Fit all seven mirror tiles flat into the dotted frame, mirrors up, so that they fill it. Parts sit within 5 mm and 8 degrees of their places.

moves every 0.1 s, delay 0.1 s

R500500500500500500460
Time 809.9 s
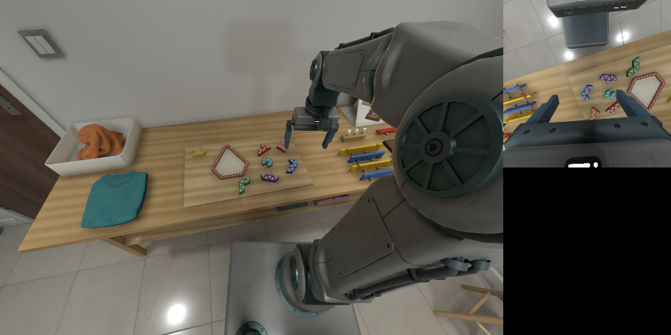C552 R539605352500600499400500500110e536519268

R496505506500503500460
R490514515500508500460
R483525526500513500464
R477534536500519500500
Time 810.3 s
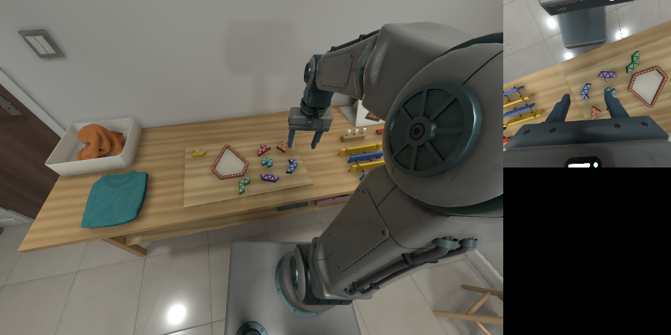C552 R537608355500600499400500506064e536520272

R473539541500522500500
R471541543500523500500
R471541543501523500500
R472540543501523500500
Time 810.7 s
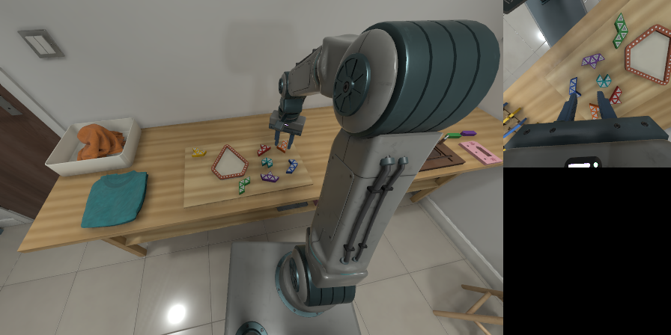C552 R526624371500600498407501536037e533524295

R472540542501523500500
R471540542501522501500
R475535538501519501500
R482527529501515500500
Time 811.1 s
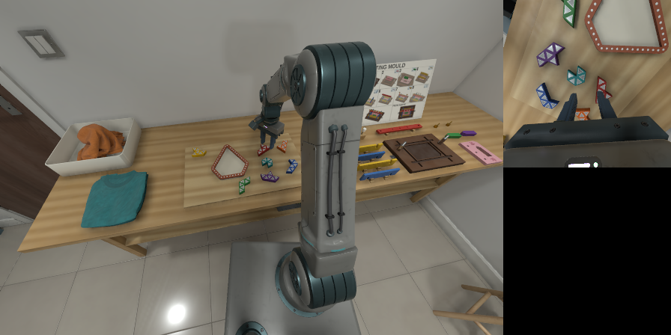C552 R512644391500600498427501568037e526535317

R489521517501510500500
R496521507
R500516501
hold
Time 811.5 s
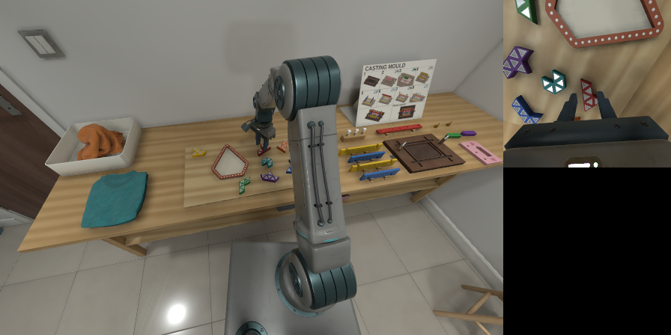C552 R508654398500600499436501577037e521543327

R500500500
hold
hold
R500503500
R500508500500499500500
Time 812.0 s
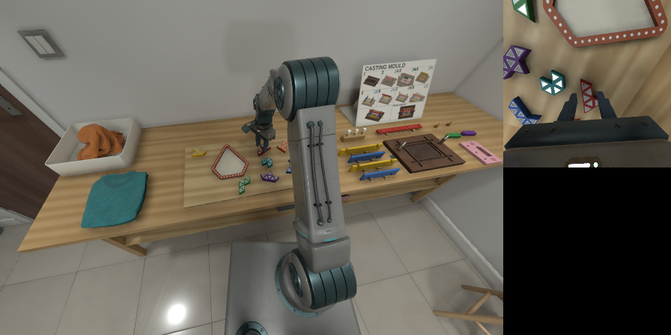C552 R508654398500600499435500576037e521544328

R500512500
R501513500500500500496
R500510500
R500505501
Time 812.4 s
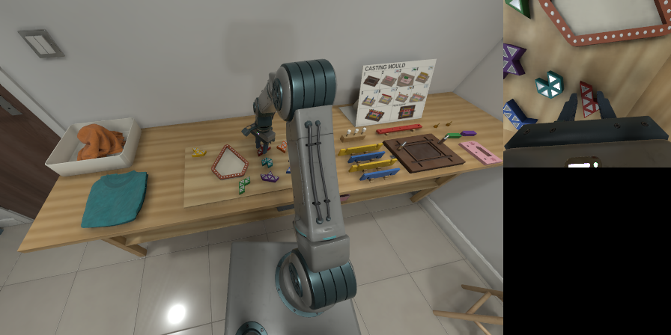C552 R508659398500600499435501576034e521545330

hold
hold
R500500500500500500485
hold
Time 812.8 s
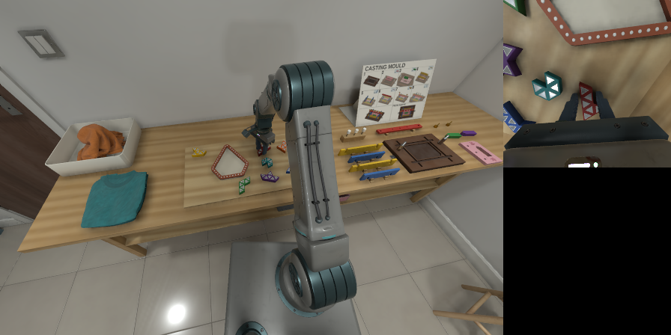C552 R508660398500600499435501576033e521546331

hold
hold
R500487500500500500495
R499475500500498500500
R494476499500491500500
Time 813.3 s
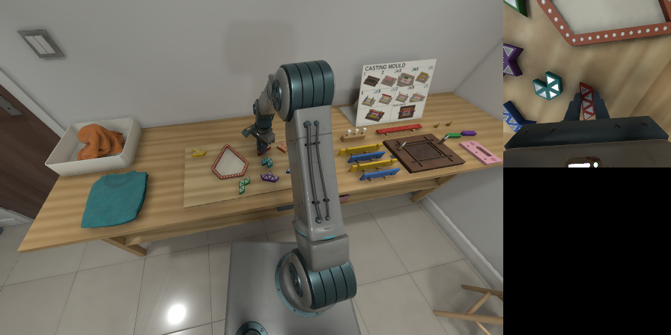C552 R508658398500600499435501576022e521545330

R486486497500482500500
R477492497500471500500
R471493495500462500500
R468496495500459500500
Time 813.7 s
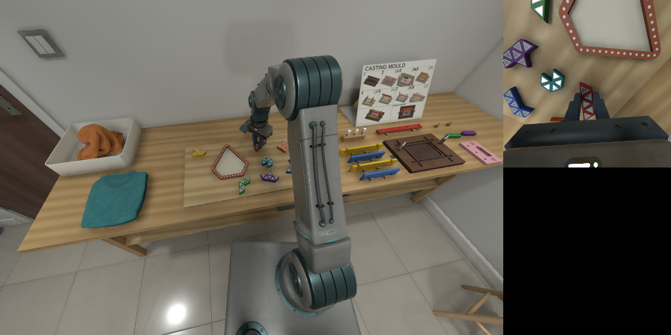C552 R502651397500600499417500556022e521543327

R468497495500458500500
R468499495500458500500
R468500495500458500500
R468502494500458500500
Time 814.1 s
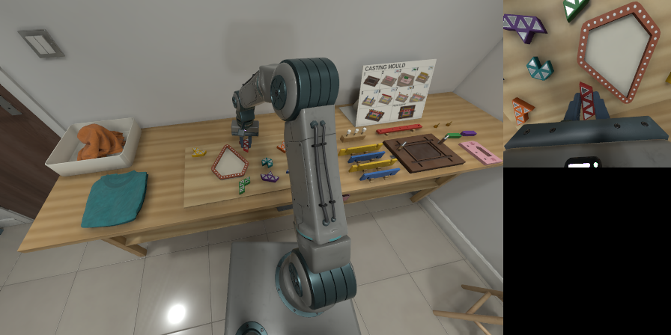C552 R488650395500600499400500496022e520543328

R469504494500460500500
R475506496500467500500
R482508497500477500500
R491511498500488501500
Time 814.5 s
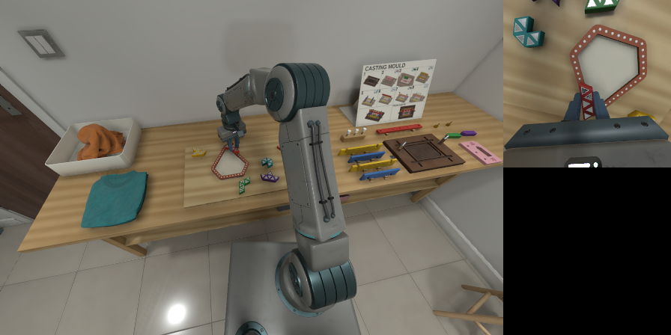C552 R476651393500600499416500445022e518546330

R497511500500496501500
R500507500
hold
hold
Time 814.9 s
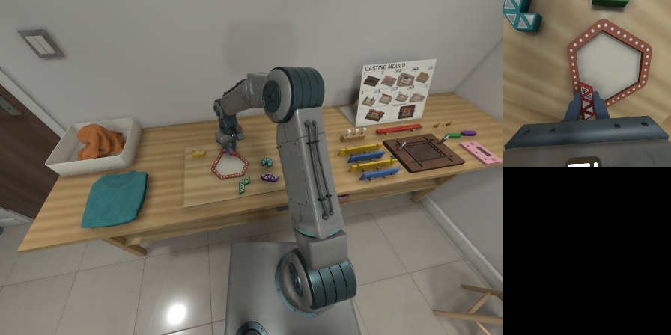C552 R473655392500600499426499432022e517549332

hold
R501501500
R501502500
R501504500
R500505500
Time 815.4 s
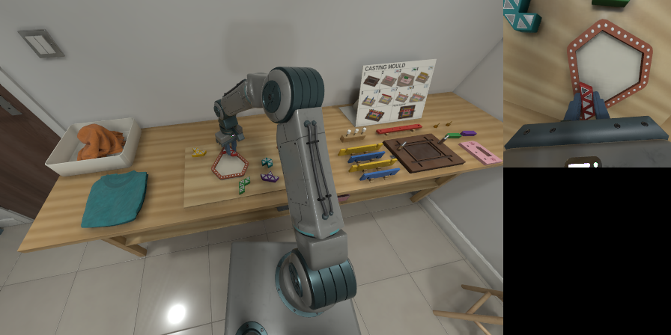C552 R473656392500600499426499433022e517549333

R499505501
R499504502
R500503502
R500503501
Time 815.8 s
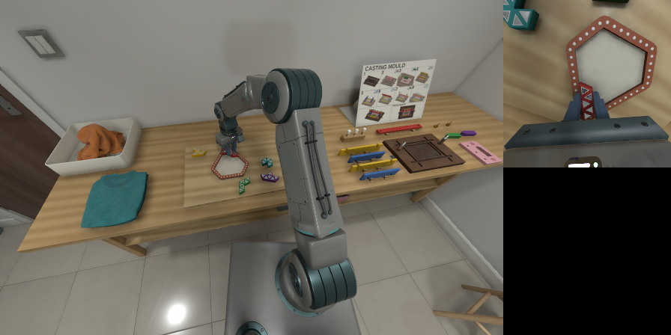C552 R473658392500600499426499433022e516550334

hold
hold
R500500500500500499510
R500500500500500499505
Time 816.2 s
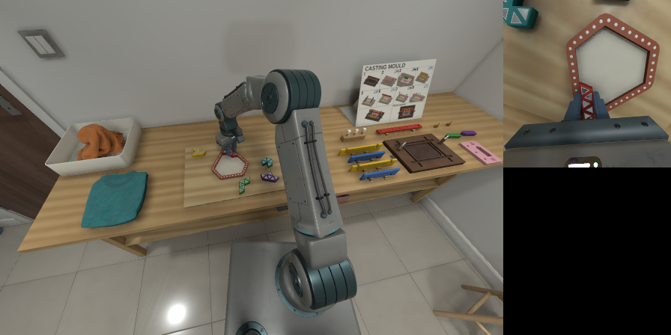C552 R473659393500600499426499433022e516551334

R500498500
R501489500500500501500
R502480499500501501500
R509481497500509500500
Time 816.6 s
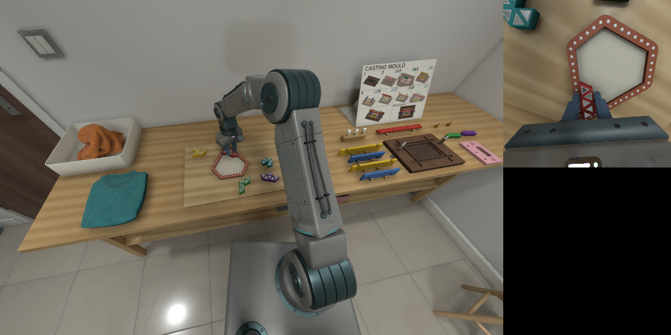C552 R473657393500600499426499433027e516550333

R519488495500520500540
R532493493500532500540
R541494490500540500540
R544496488500544500528
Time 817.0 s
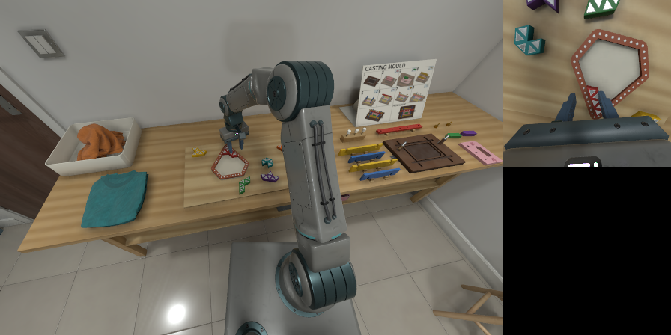C552 R479651391500600499414499450042e519544328

R544497488500545500500
R544498489500545500500
R545499488500544500500
R545500488499544500500
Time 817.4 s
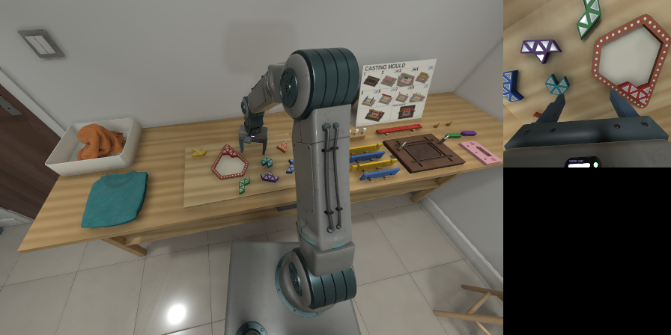C552 R498650386500600500401500514085e523537320

R544501489500545500500
R544502489500545500500
R544503488500544500500
R545504488499544500500
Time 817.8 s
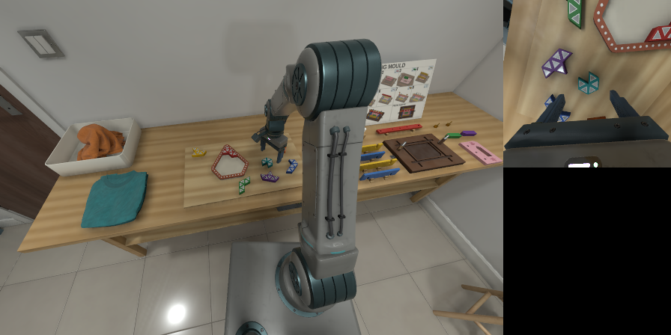C552 R520650381499600500439500579085e527533315

R543505489500543499500
R535507491500535499500
R524508493500525500500
R513509497500513500500
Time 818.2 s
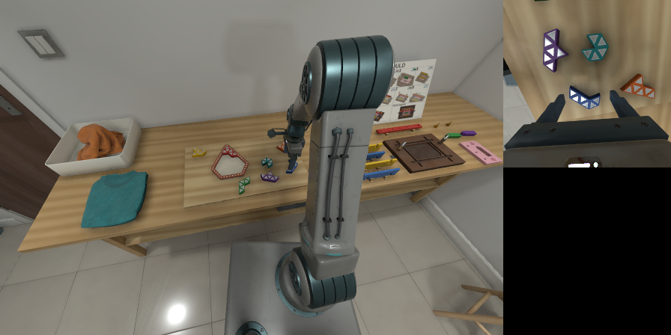C552 R538652376500600500496500600085e529532314

R504508499
R500505500
R500501500500500500500
R500500500
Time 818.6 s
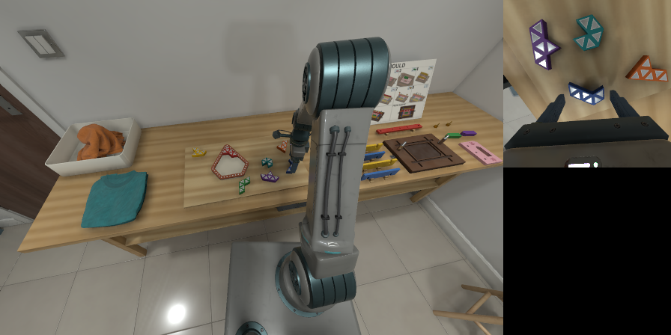C552 R541655375500600500508500600085e530533315

hold
hold
R500504500
R499508500
R499511500
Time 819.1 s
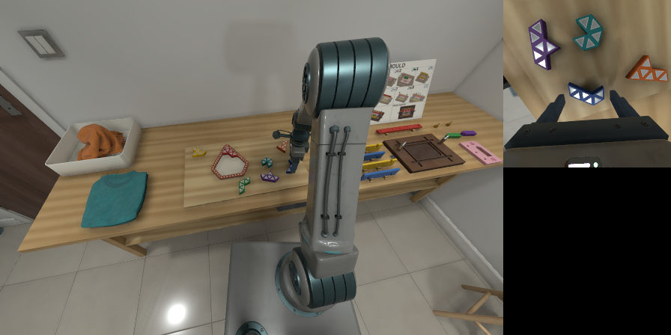C552 R541656376500600500508500600085e530533316

R500510499499500500496
R501506500
R500503500
hold
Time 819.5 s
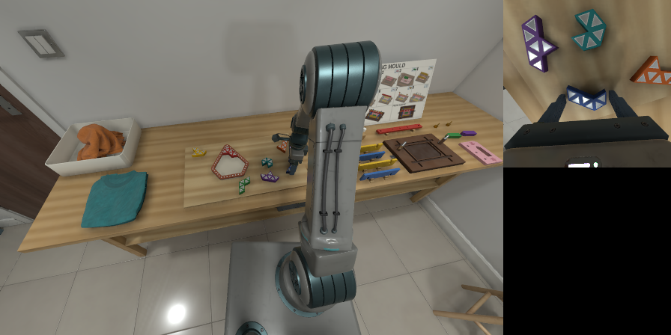C552 R541660375500600499508501600081e529535319

hold
R500500500500500500486
hold
hold
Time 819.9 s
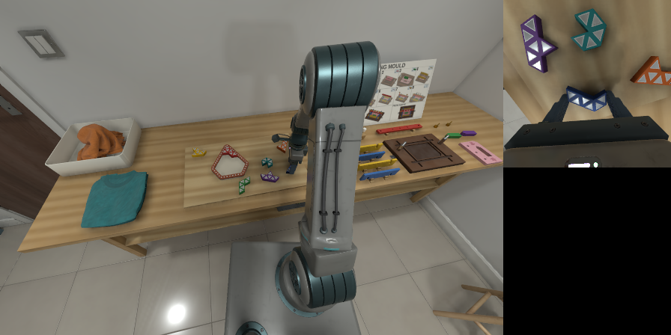C552 R541660375500600499508501600071e529535319

hold
R501487500500500500495
R498476500500499500500
R486478502500492500500
R471487504500484500500
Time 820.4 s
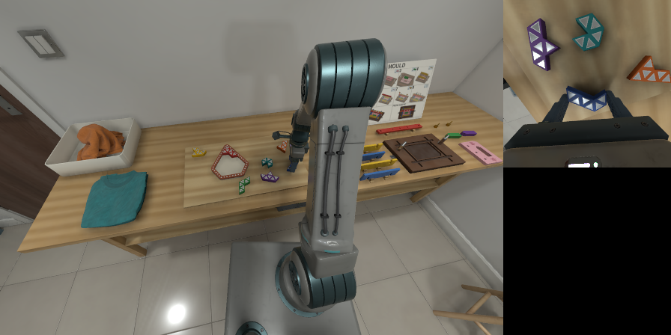C552 R541657375500600499508501600071e529533315

R453492507500475500500
R440493508500469500500
R435495508500466500500
R434496508500465500500
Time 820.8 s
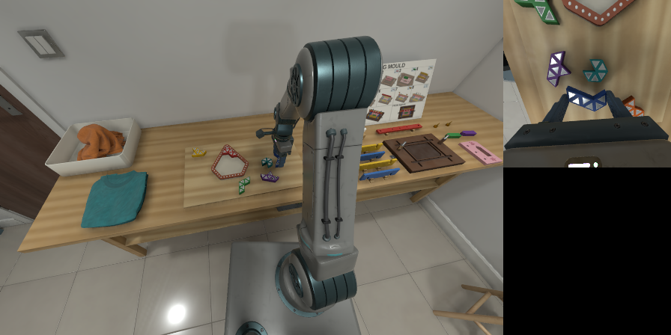C552 R522651378500600499473501596071e524533313

R435497508500465500500
R435498508500465500500
R435499508500465501500
R437500508500467501500
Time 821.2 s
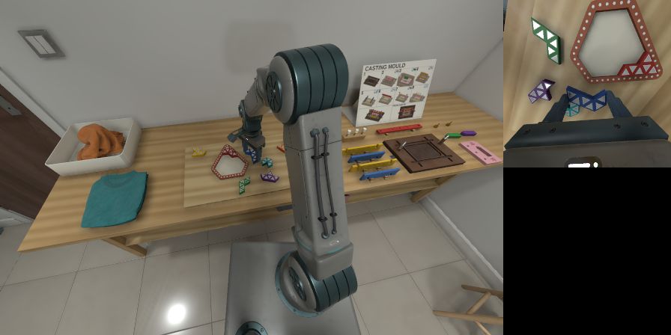C552 R493649381501600499427502569071e516536316

R448502506500473500500
R463505504500480500500e489513512
R481508502500490501500
R496510501500497501500
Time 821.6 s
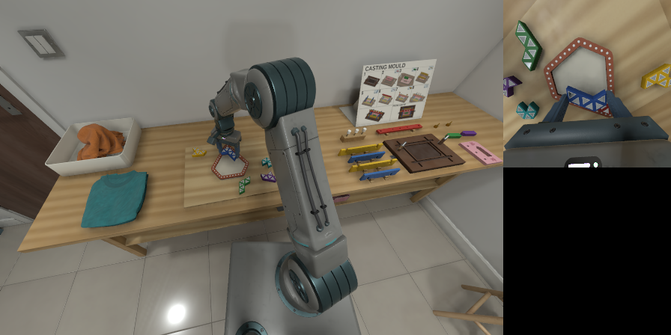C552 R471650383501600499406502533071e508542322

R500507500
hold
hold
R501499500
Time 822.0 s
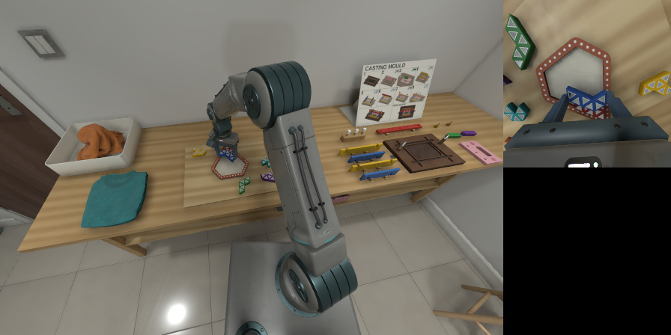C552 R469653384501600499405501530071e508544324

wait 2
R501501500
R501502500500501500500
R501508501
R500513500
